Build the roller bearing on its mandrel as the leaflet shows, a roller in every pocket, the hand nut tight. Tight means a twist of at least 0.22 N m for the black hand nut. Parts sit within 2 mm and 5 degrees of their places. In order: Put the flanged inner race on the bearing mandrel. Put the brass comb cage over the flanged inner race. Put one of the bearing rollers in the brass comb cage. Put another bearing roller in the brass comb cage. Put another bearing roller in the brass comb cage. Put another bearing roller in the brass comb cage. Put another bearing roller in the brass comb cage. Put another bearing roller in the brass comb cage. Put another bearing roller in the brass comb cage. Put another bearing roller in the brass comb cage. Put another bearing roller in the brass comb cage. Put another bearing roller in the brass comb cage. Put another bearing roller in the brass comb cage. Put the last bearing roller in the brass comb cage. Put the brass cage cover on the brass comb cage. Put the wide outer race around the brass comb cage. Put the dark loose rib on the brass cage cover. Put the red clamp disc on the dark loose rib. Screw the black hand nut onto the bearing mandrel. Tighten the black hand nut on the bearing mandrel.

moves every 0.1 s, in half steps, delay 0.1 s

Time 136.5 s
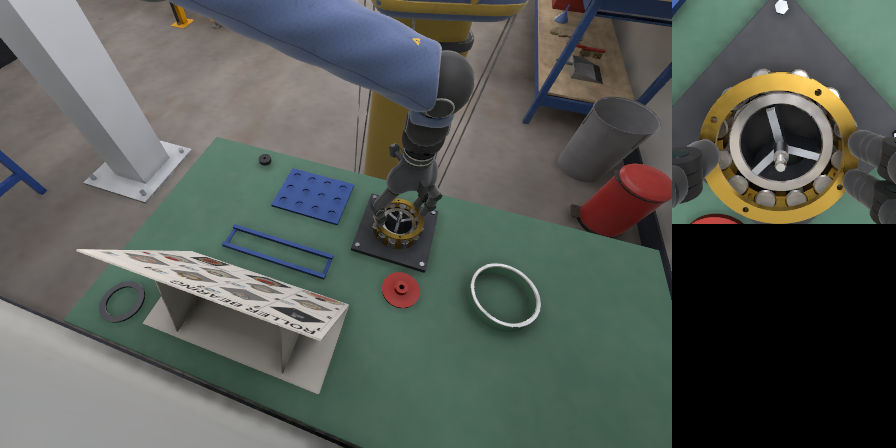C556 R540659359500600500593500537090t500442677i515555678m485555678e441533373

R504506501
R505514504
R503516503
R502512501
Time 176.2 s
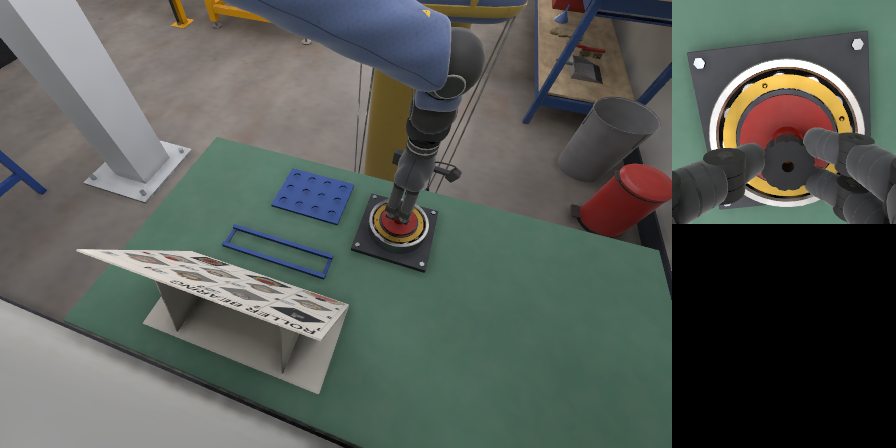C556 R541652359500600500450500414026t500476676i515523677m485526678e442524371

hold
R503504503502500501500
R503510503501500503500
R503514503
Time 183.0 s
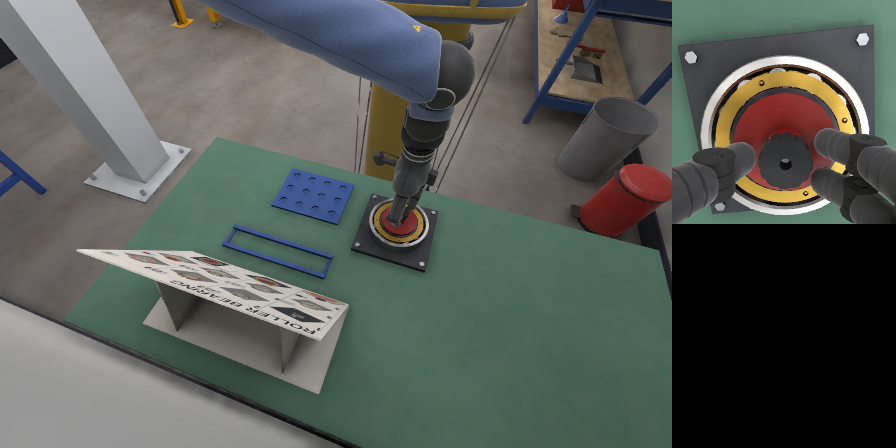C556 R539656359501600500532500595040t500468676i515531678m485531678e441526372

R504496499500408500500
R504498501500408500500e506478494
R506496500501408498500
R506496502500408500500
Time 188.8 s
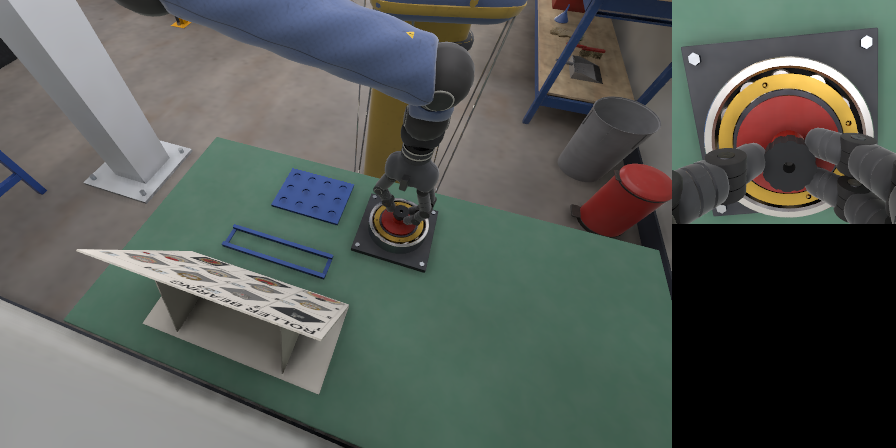C556 R539657360499600500577501437026t500477676i515524677m485526677e439539375

R507496498498594499500e498514506
R504496499500592500500
R505496498500570500500
R504496499500532500500
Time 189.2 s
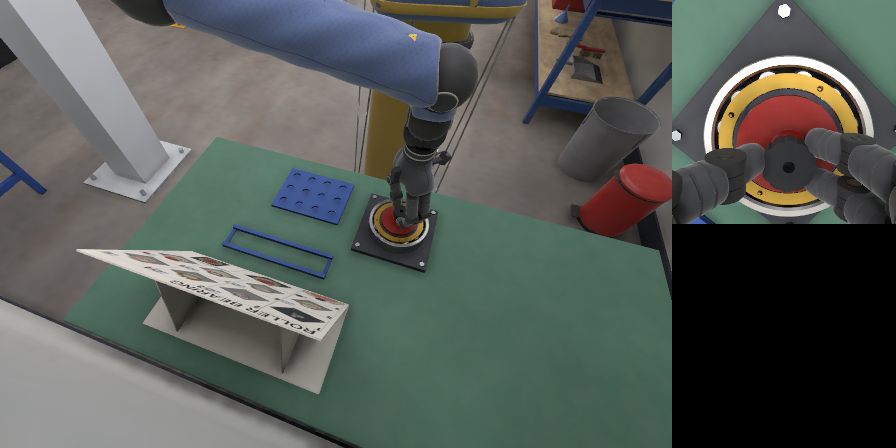C556 R540657360499600500523500403026t500476676i515524677m485526677e439542376

R503496499498508499500
hold
hold
Rt500511496i500491498m500492498
Rt500499500i500499500m500499500
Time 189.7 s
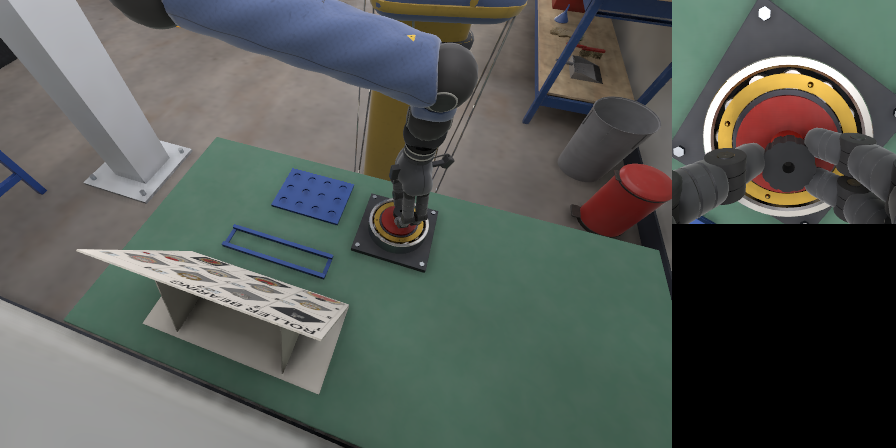C556 R540657360499600500519500402026t500476676i515524677m485526677e438543376

Rt500499500i500501500m500501500
Rt500498500i500503500m500503500
Rt500498500i500504500m500504500
Ri500504500m500504500
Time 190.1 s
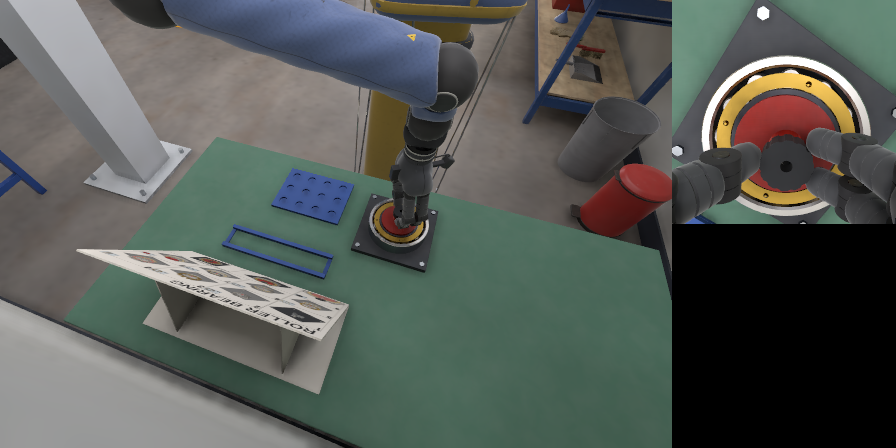C556 R540656360499600500520500402033t500472676i515526678m485528678e438543376

Rt500499500i500502500m500501500
hold
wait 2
R501498503500478500500
R501498503500440500500t500498500i500501500e501488498
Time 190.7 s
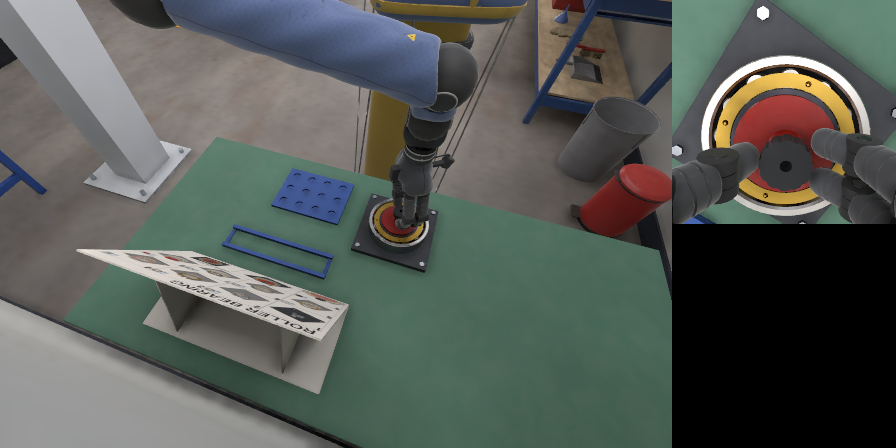C556 R540656360499600499522500402035t500471676i515528678m485530678e438542376

R499496502499416502500m500501500
R500496500500408500500t500498500i500502500
R500496500500408500500t500498500e496480499
R500498500500408500500
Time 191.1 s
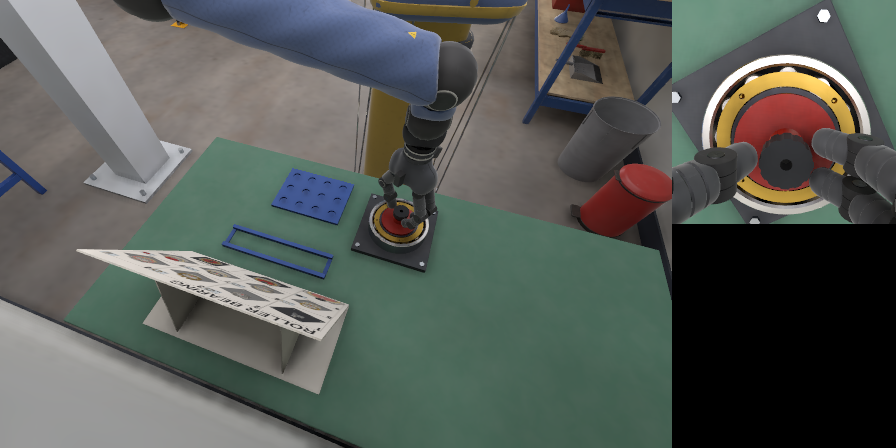C556 R539656360499600499576500435038t500469676i515530678m485530678e439538375

R501496498500408500500
R501498498500408500500e496482499
R501498498500408500500
R503496499500408500500
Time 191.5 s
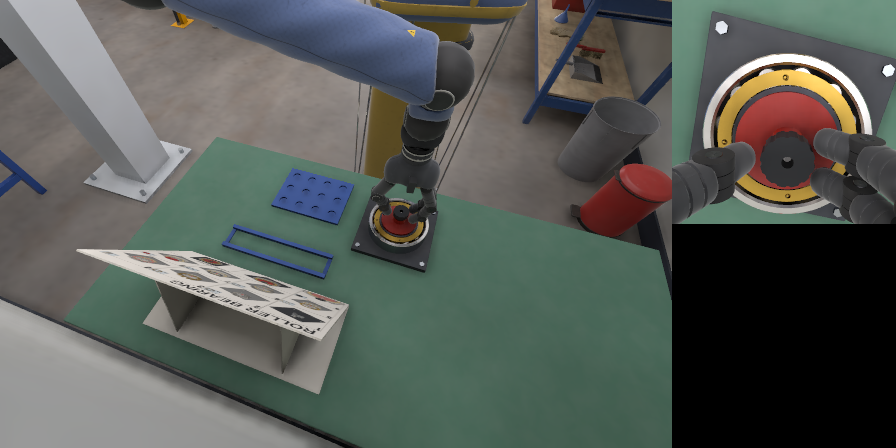C556 R539656359500600499600500501040t500468677i515530678m485530678e439534374

R503496499500408500500e499480497
R504498499500408500500
R504498499500408500500
R504496499500408500500e499478496
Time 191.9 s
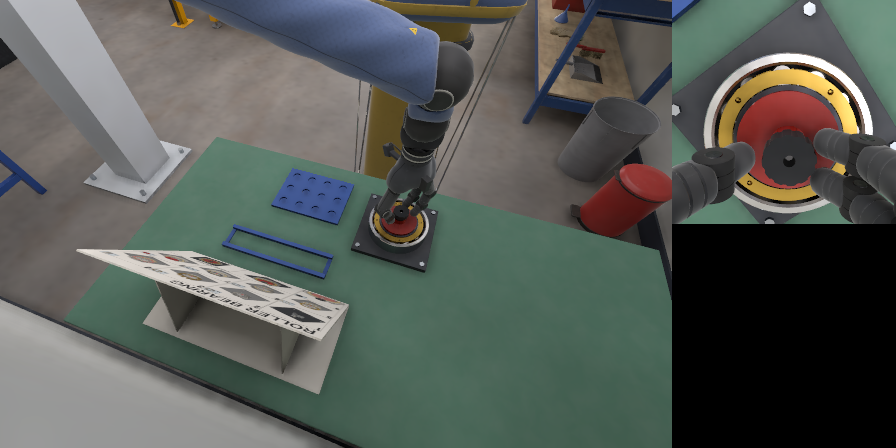C556 R539656358500600500575500567040t500468677i515530678m485530678e440530373

R504496499498408499500
R504498501500408500500e504480495
R504496499500408500500
R506496500500408500500e505474493
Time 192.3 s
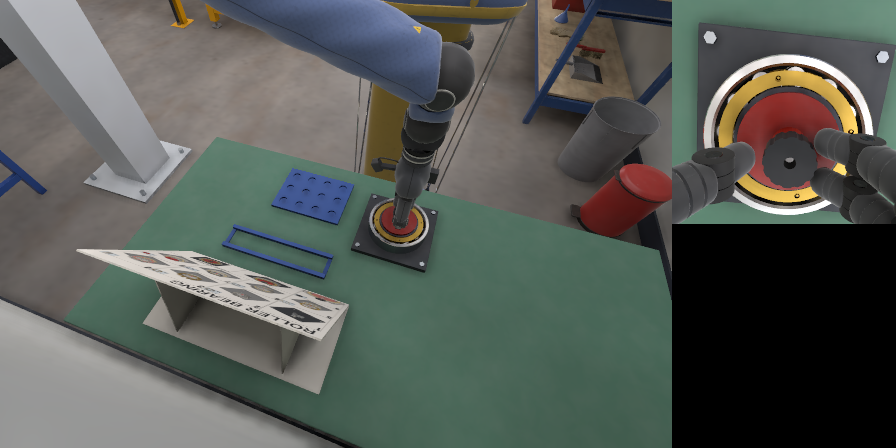C556 R540656358501600500513500599040t500468677i515531678m485530678e442525371

R505498504500408500500
R506496502500406500500
R505498504500406500500e509476493
R505498504500404500500
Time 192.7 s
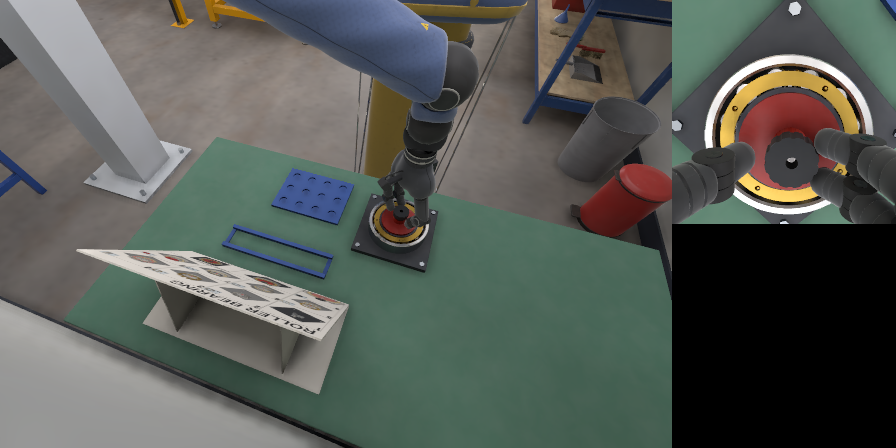C556 R541656358500600501443500582040t500468677i515531678m485530678e445519369

R505496504500404500500
R504496506501404498500e509476493
R502498505501404498500
R503496503500404500500
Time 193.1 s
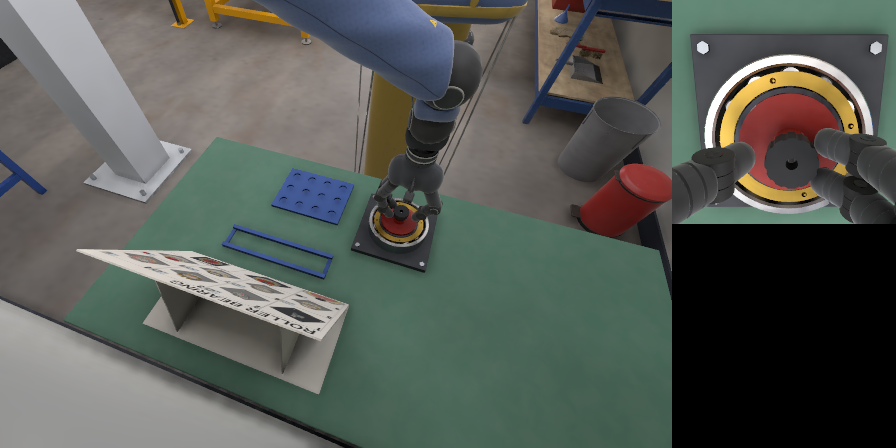C556 R541656358500600501402500522040t500468677i515531678m485531678e449514367

R502498505500404500500e518474492
R502498505500404500500
R502496505500404500500
R500496506500404500500e515472495
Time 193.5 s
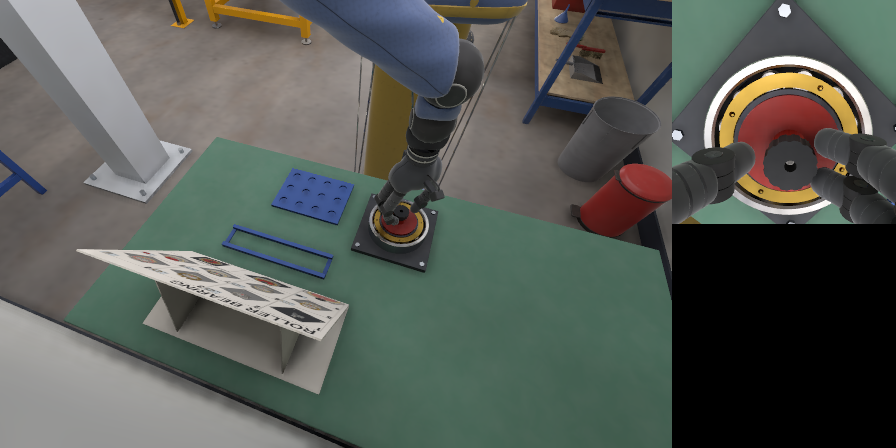C556 R541656359499600501414500450040t500468677i515531678m485531678e453508365

R501496504501406498500
R501498504501438498500
R499496502500478500500
hold
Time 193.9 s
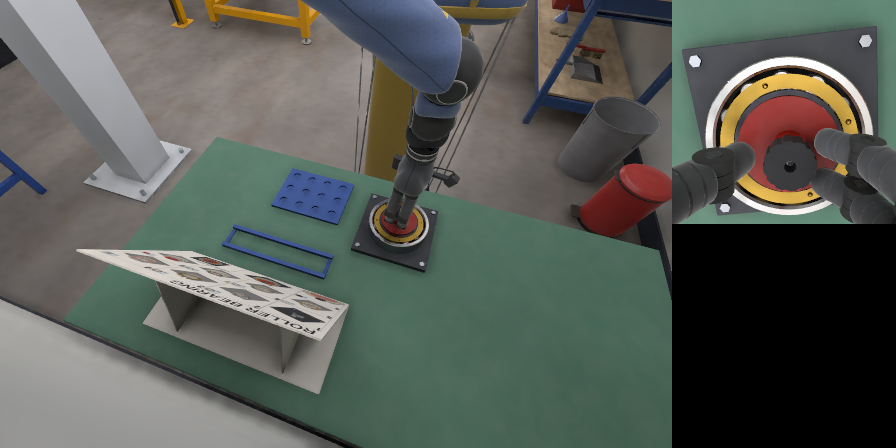C556 R541656360499600500454500411040t500468677i515531678m485531678e455503364

R504498501500500500500
hold
Rt500502500i500498500m500498500
R501498503t500505500i500496500m500496500
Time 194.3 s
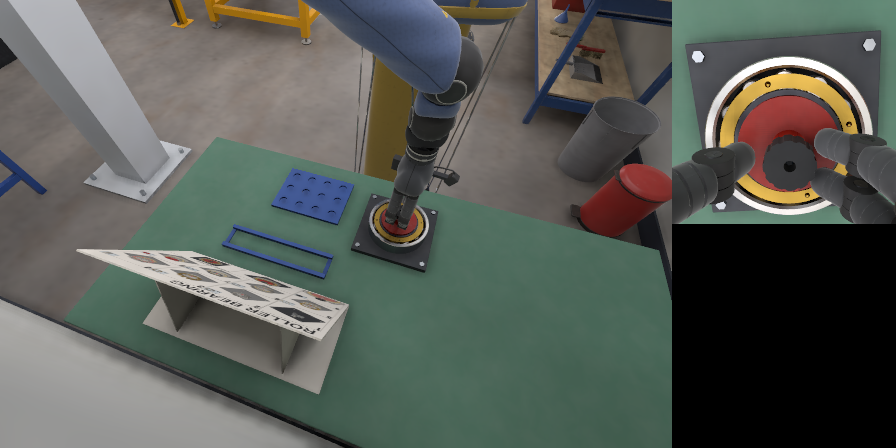C556 R541656359499600500454500411040t500468677i515530678m485530678e455504364

Rm500496500
Rt500505500i500496500m500495500
Rt500505500i500496500m500501500
Rt500505500i500496500
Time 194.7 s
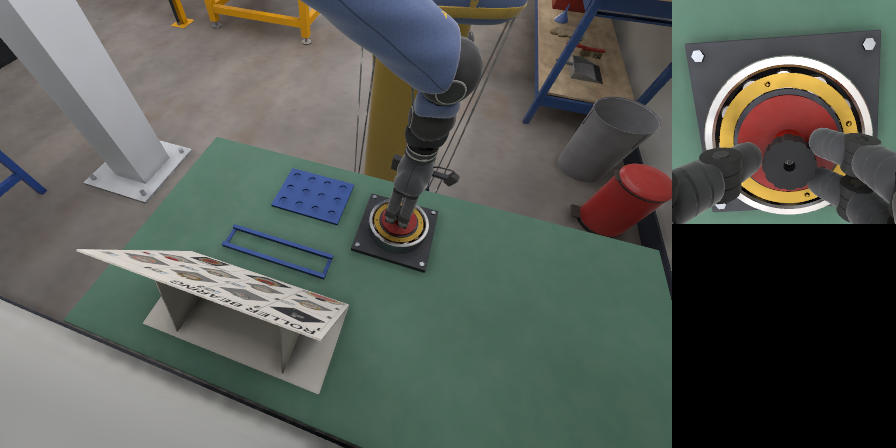C556 R541656359499600500454500411031t500474677i515526678m485528678e455504364

Rt500502500i500499500m500498500
Rt500510496i500493497m500489497
R502498501500502500500t500516494i500487496m500484496
R502498501500534500500t500516494i500487496m500486496
R504496499500574500500t500516494i500487496m500486496
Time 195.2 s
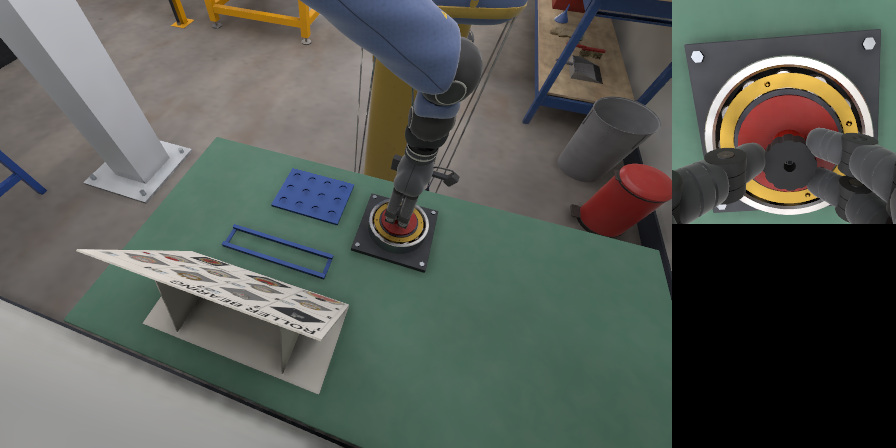C556 R541656359499600501444500417027t500476676i515525677m485527678e454505364

R504496499499592502500t500517493i500487496m500485496e485526505
R504498499499596502500t500520492i500485495m500483495
R504498499500596500500t500523490i500483494m500481494
R503496499500596500500i500482494e477528511
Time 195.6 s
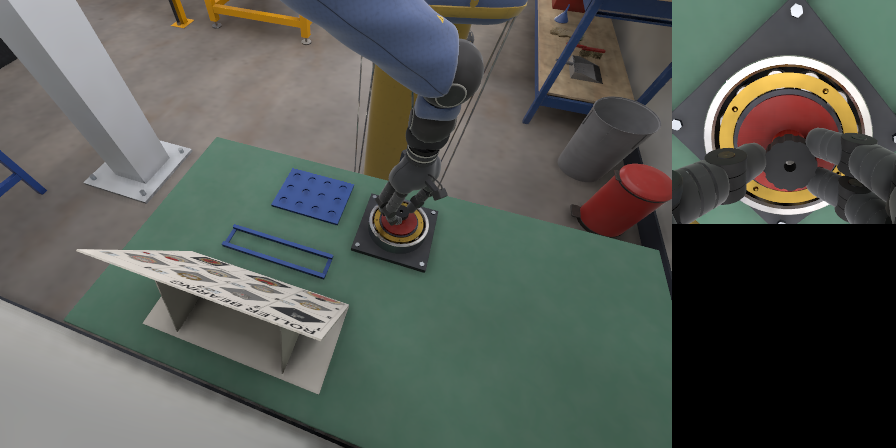C556 R541656359500600501403500475026t500477676i515524677m485527678e450511366

R503496499500596500500
R502496501499596502500
R504496501499596502500e482524508
R502496501500596500500
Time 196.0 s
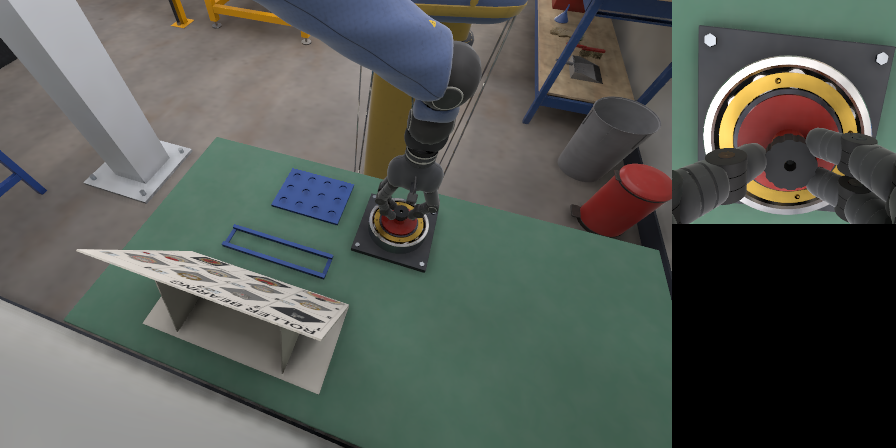C556 R540656358500600501412499548026t500477676i515524677m485527678e447517368

R504496501498596499500
R504496501500596500500e483526511
R504496501500598500500
R504496501500596500500
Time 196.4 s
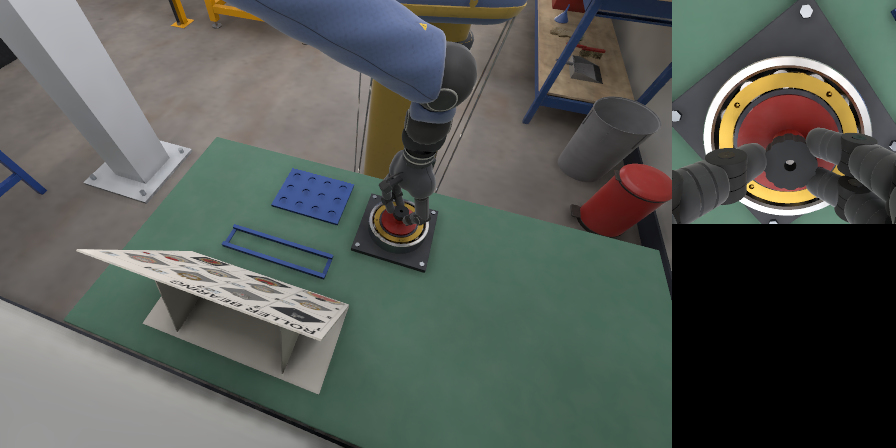C556 R540656358501600501468500595026t500477676i515525677m485527678e443522370

R503496503500594500500e488522510
R503496503499594502500
R506496502499592502500
R506496502498592499500
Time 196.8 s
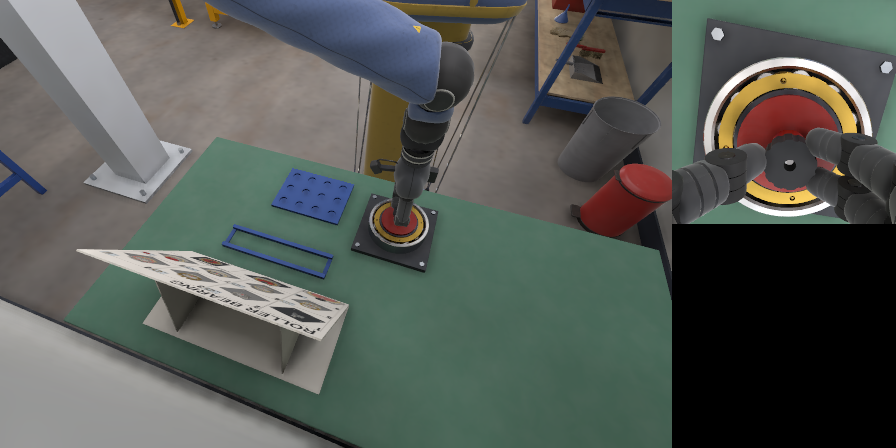C556 R539656358500600500539500592026t500477676i515524677m485526678e441527372

R506496502498592499500e486518510
R506496502500592500500
R506496502500592500500
R506496502500594500500
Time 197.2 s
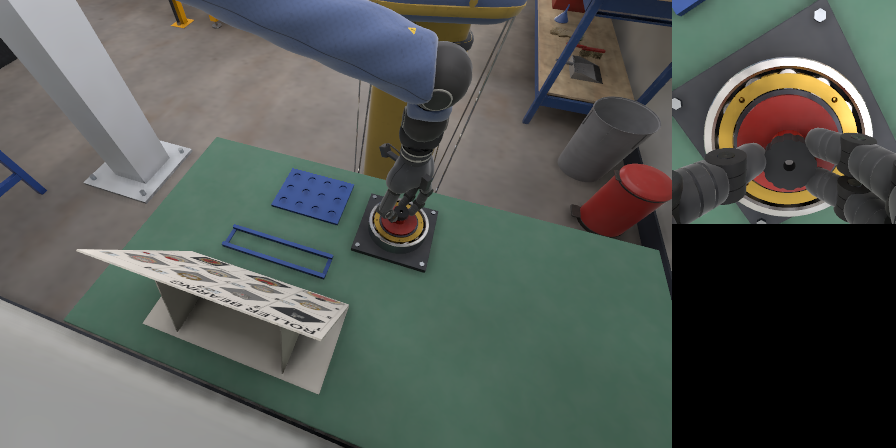C556 R539656359500600499590500544026t500477676i515524677m485526678e439532374

R508496503500594500500e496514505
R508496501499592502500
R506496500499592502500
R506496500498592499500
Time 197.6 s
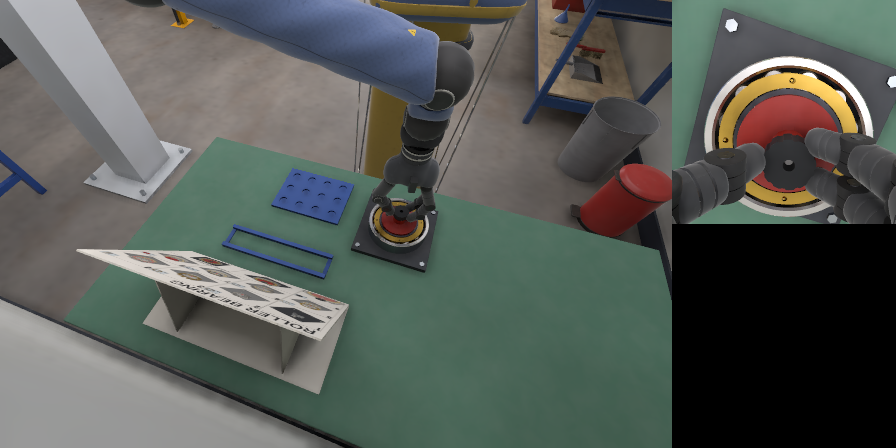C556 R539656360499600499596501473026t500476676i515524677m485526678e439536375

R506496500498592499500e495516507
R506496500500592500500
R507496498500592500500
R507496498500592500500
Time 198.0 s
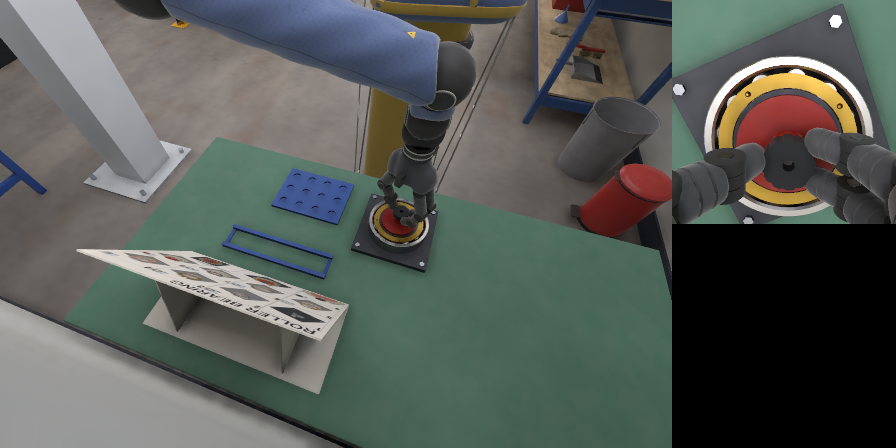C556 R540656360499600500555500417026t500476676i515523677m485526678e438541376

R507496498499580502500e499512502
R504496499499546502500
hold
hold
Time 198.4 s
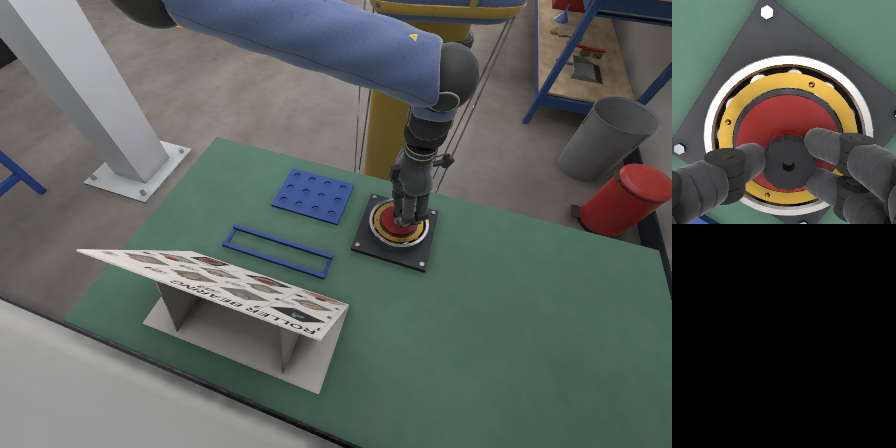C556 R540656360499600500520500402026t500476676i515523677m485526678e439542376

Rt500521492i500485495m500484495
Rt500509497i500493498m500493498
Rt500499500i500501500m500501500
Rt500498500i500502500m500502500
Rt500498500i500503500m500503500
Rt500497500i500504500m500504500
hold
Rt500498499m500501500
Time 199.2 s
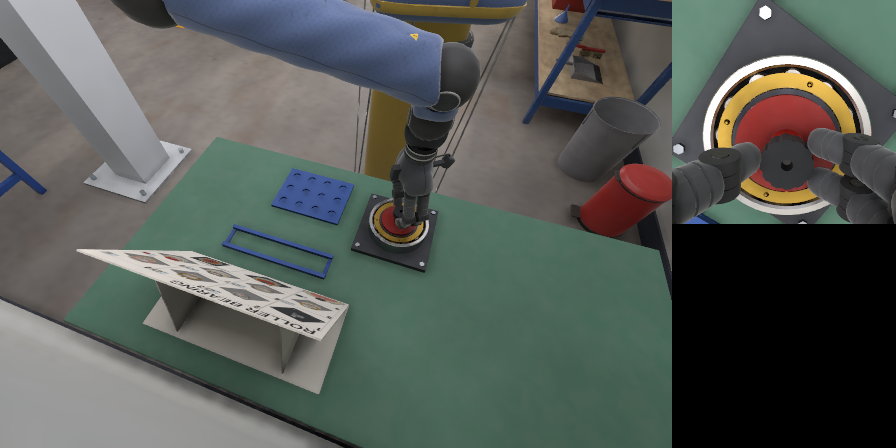C556 R540656360499600500520500402034t500471677i515527678m485530678e439542376

Rt500498500
R502498501500472500500t500498500i500501500
R502498501500432500500i500502500
R499498502500412500500e494482500
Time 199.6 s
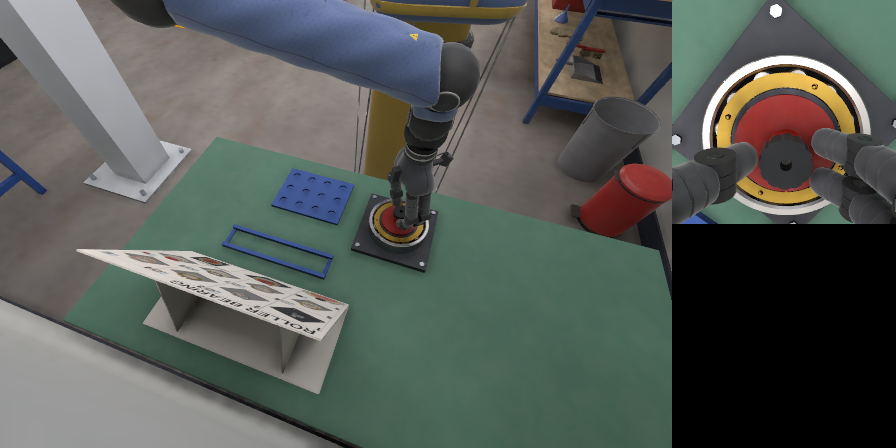C556 R540656360499600500544500410038t500469676i515529678m485530678e439542376

R499496502500408500500t500499500
R500496500500408500500
R500498500500408500500e494484500
R501498498500408500500
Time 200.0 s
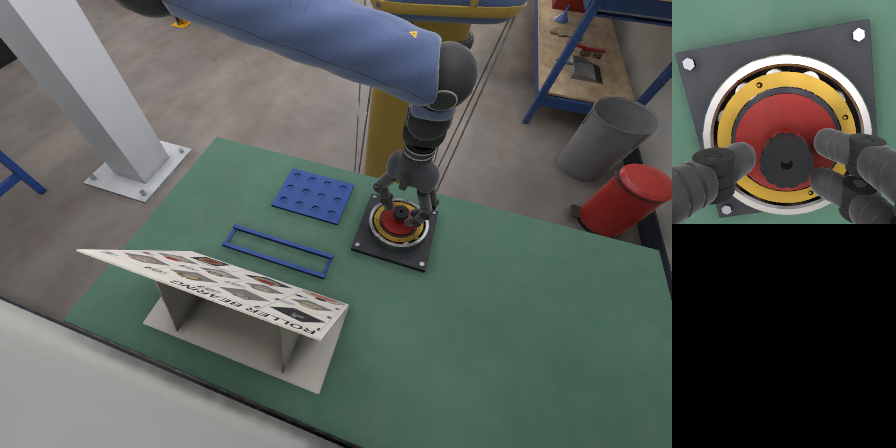C556 R539656359499600499592500461039t500468676i515530678m485530678e439537375

R503498499500408500500e494478498
R502498501500408500500
R503496499500408500500
R503498499500408500500e496482499
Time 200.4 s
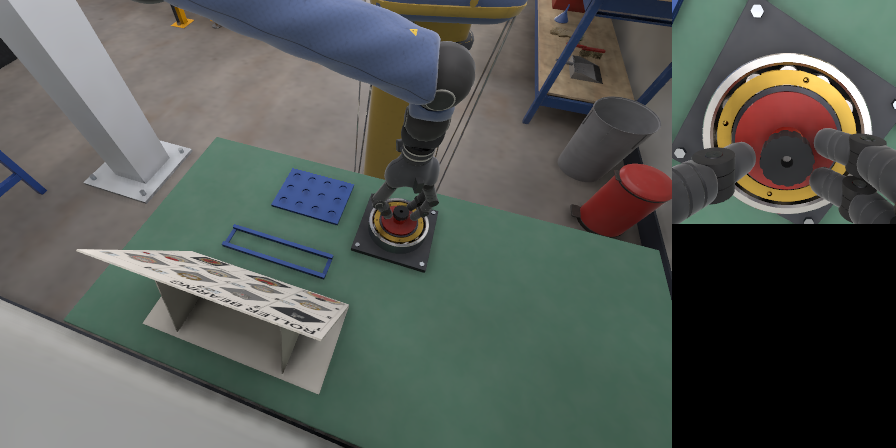C556 R539656359500600499595501532040t500468676i515531678m485530678e439533374

R504498499500408500500
R504498499500408500500
R504496499500408500500e501480496
R504496499500408500500
